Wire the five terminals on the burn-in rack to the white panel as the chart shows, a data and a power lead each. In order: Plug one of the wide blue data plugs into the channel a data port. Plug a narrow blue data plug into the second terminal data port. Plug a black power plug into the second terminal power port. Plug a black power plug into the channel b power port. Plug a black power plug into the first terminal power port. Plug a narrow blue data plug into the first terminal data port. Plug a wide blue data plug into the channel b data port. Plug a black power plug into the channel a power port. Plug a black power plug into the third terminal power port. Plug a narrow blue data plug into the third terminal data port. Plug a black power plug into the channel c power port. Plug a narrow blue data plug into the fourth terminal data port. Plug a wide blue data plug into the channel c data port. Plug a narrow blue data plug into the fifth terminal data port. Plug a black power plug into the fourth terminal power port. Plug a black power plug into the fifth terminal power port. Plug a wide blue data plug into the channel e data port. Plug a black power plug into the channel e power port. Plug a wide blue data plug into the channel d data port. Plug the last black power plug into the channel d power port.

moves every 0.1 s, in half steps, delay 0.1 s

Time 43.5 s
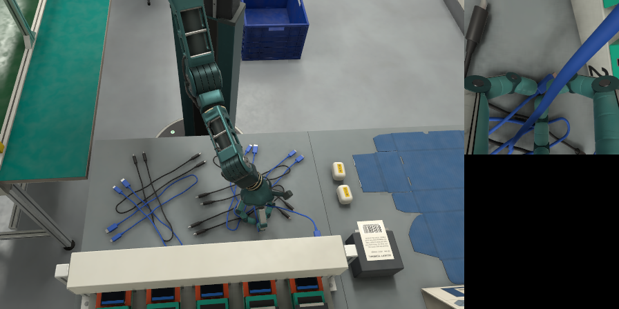C559 R530770353511585448425473440013t500486636i512507637m487508637e487696430

R502506502t500504500i496497500
Rt500499500i495497500m500500499
Ri495497500
Ri495497500
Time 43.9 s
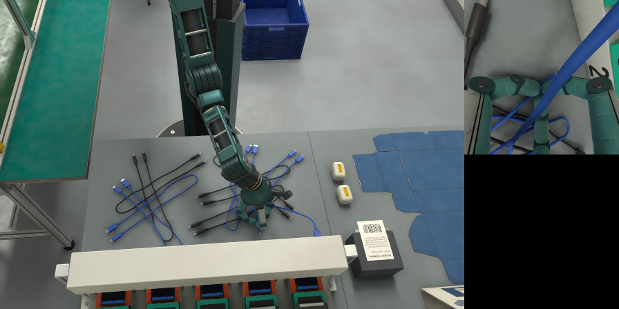C559 R530770353511585448425473440006t500488637i507504637m489506636e487696430

Rt500502499i499499499m501499500
Rt500505498i496498497m505497498
hold
Ri497498497m505497497
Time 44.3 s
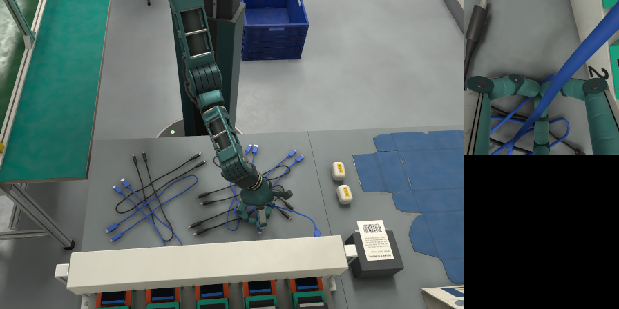C559 R530770353511585448425473440004t500489636i505503636m489506636e487696430

Rt500504497i496498497m506497496
Rt500505497m506496496
Ri496497497m507496496
Rt500506496i495497496m508496495
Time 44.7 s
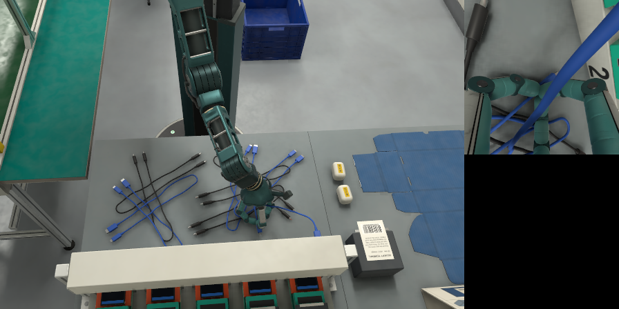C559 R530770353511585448425473440002t500489636i504502635m489506636e487696430

hold
Rt500507495i494496495m509495494
R500504500
R500498502t500508495i493496494m510494493
R499492504
R501480506i494497495m509495494
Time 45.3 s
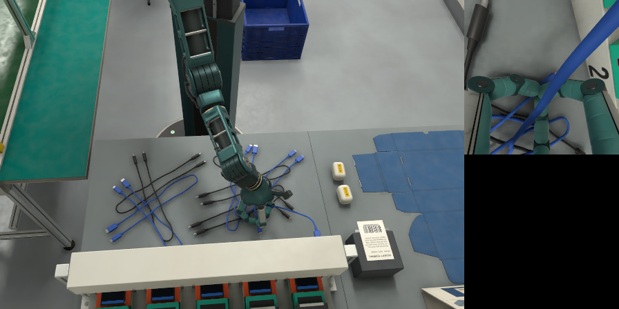C559 R530770353511585448425473440002t500489637i503502635m489506636e487697431

R501468508t500506496i495497496m508495495
R497464504496502497500
R497466493490504497500
R496460483482508495500
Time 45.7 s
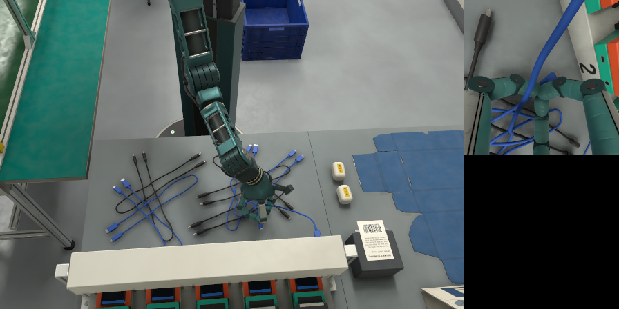C559 R530763353512583446424473442002t500489637i503502635m490506637e485700435

R498456475479512493500
R499466467484514496500
R500484460492516499500
R501504464500512502500
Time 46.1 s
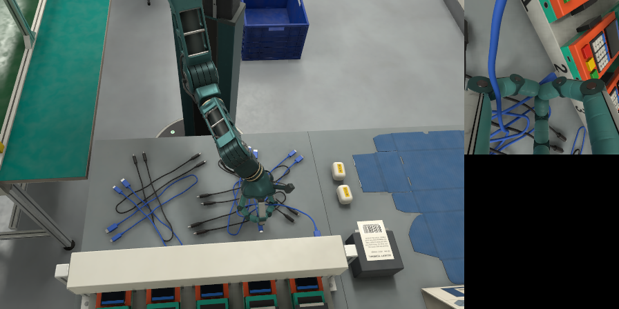C559 R529756346508576436417469453002t500489637i503502635m490506637e485700436

R502520476504506503500t500507496m508495494
R502518488t500508495i494496494m509495493
R500506498502500500500t500509494i493496493m510494492
Rt500507496i495497496m508495495
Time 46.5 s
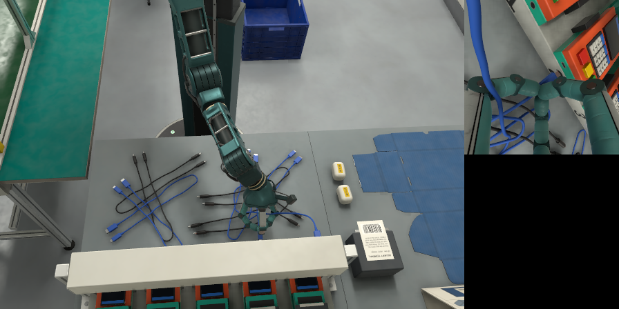C559 R529759343505578437417469454001t500489637i503502635m490506637e487697432

hold
hold
R504496486500492500500m508495494
R509492479500484500500t500505497i497498498m506497496
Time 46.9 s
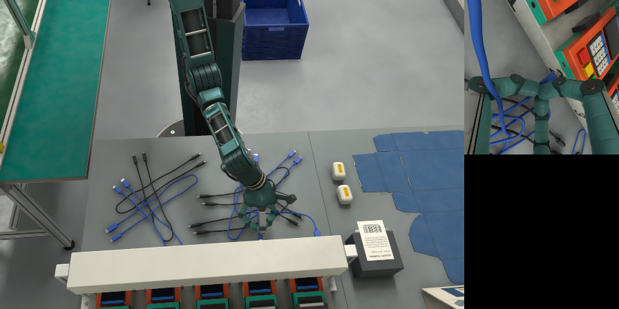C559 R530759342507578438418469453001t500489637i503502635m490506637e487696430

R505494481500488500500i497498497
R499502490t500507496i496497496m507496495
R497506495t500507495i494497495m508495494
R497506495
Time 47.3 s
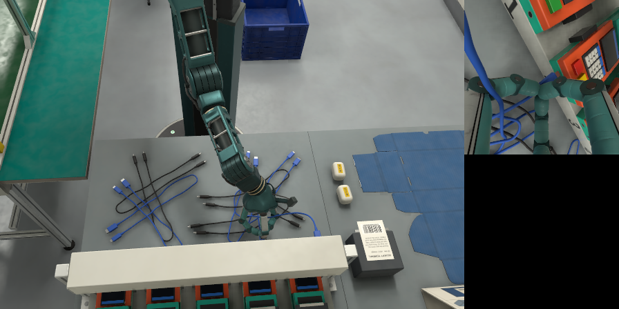C559 R530759340510578438420469448001t500489637i503502635m490506637e488694427

R495506495
R495504495
R497502493
R499498492
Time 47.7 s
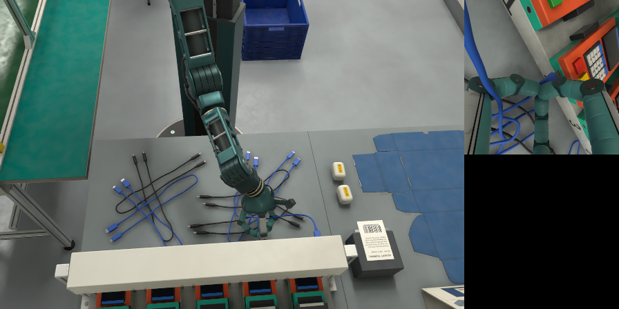C559 R529760339510578438420469448001t500489637i503502635m490506637e488693425

R501496490t500508494i494496494m510495493
R502494488t500509494i493496493m511494492
Rt500510493i492495492m511493491
Ri492495493
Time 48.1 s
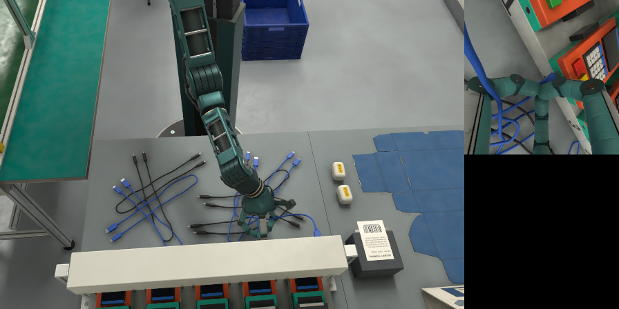C559 R530759339510578439420469448001t500489637i503502635m490506637e488692425

R501496490498500500500
hold
hold
R502494486498500502500
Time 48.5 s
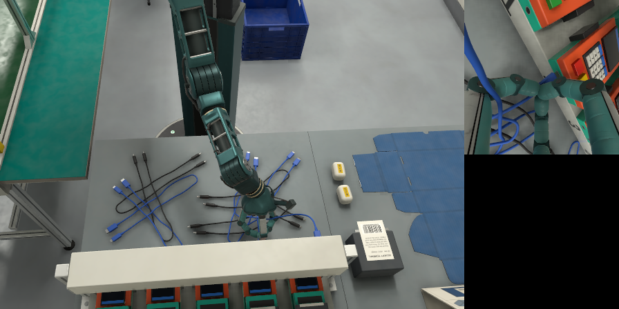C559 R530759339510578439421469448001t500489637i503502635m490506637e488692425

R502490484497500506500
R505488481497500510500
R505490477496500514500
R503492476496500514500
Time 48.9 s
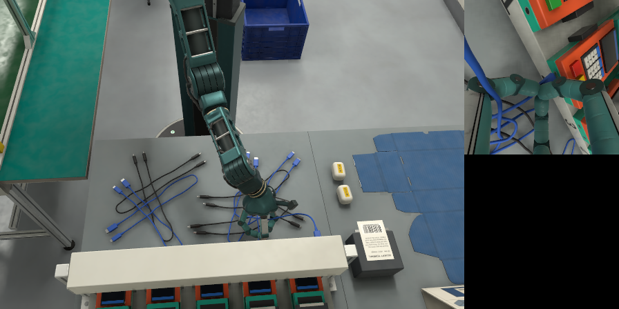C559 R530759338505579439423464447001t500489637i503502635m489506637e490690423

R504492474497500510500
R504494474498500502500
R504494474498502490500
R501496480496502483500
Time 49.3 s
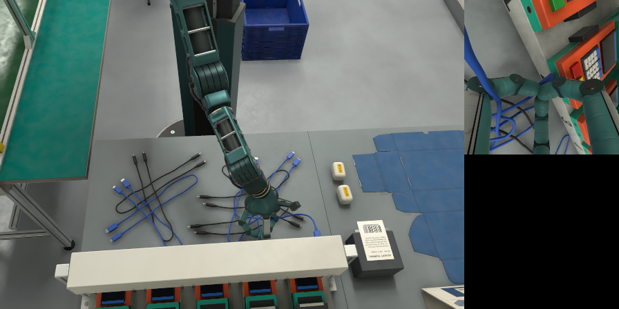C559 R530759338503579439423463447002t500488637i503501635m489506636e491689422

R500498488496500483500
R498502500499500490500
R497502506t500509494i493496494m511494493
R499502506
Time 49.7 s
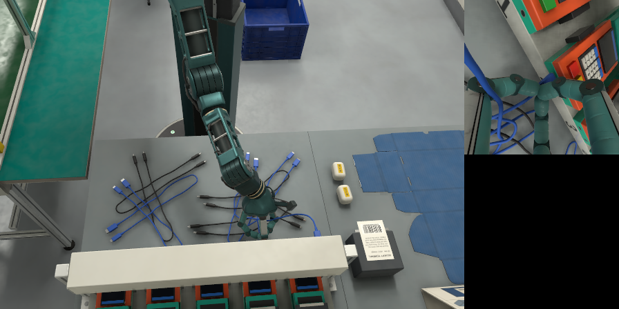C559 R530759337509578438421468448001t500488637i503502635m490506636e488692424

R501502506t500508495i494497495m509495494
Ri495497495m508495494
Ri494497495m509495494
Rt500509494i493496494m510494493
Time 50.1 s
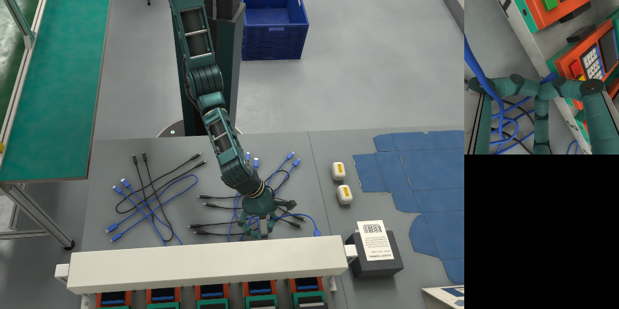C559 R530759338509578438421468448001t500489637i503502635m490506637e488692425

Rt500507495i495497495m508495494
Rt500500497i503502498m501499497
Rt500492499i513507500m494504499
Rt500489500i515509501m491505500
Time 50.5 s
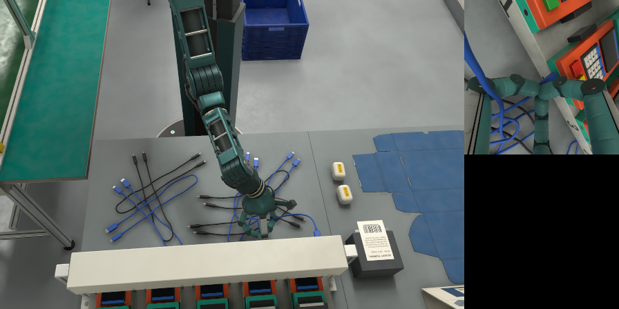C559 R530759338509578438421468448005t500487636i506504634m490506635e488693425

Rt500490501
R498498498t500495500
Rt500499500
hold
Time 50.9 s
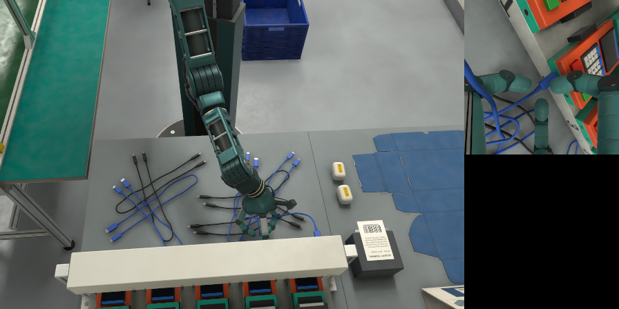C559 R530759338509578438421468448027t500478636i518511636m482511636e488692425

R499498504
R499492510
R498482516
R498468524
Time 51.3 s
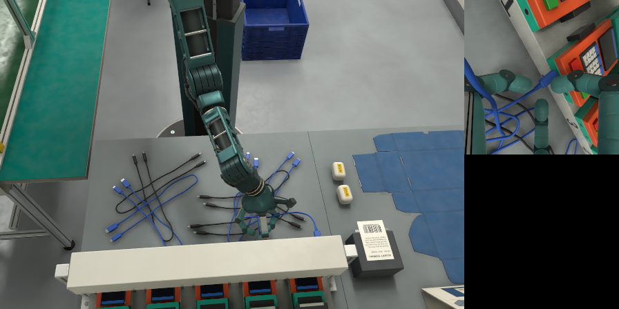C559 R529757340509578438421468448027t500478637i519511636m481511636e487694427

R499470522
R498486512
hold
R500500498
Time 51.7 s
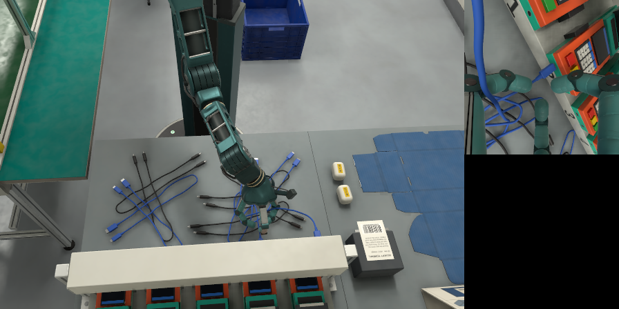C559 R529753343509578438421468448027t500478637i519511636m481511636e486697431

hold
R503508494500504498500t500502500m501500500
R506524489498512498500t500504498i497498498m504498498
R507532483498514500500t500503499i498499500m502499500
